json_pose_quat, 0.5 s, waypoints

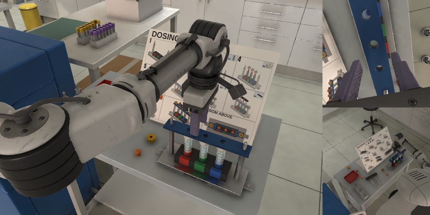R 631 -430 155, -1 -1 -100, -100 -4 1, 45. Base. Camera 167 -597 579, 68 41 -61, 50 -86 -1
{"arm": {"position": [0.631, -0.430, 0.155], "rotation": [0.007, 0.721, -0.693, -0.001], "gripper": 0.045}, "base": [0.000, 0.000, 0.000]}

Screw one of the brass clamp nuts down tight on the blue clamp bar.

{"arm": {"position": [0.638, -0.323, 0.155], "rotation": [0.004, 0.806, -0.592, -0.002]}}
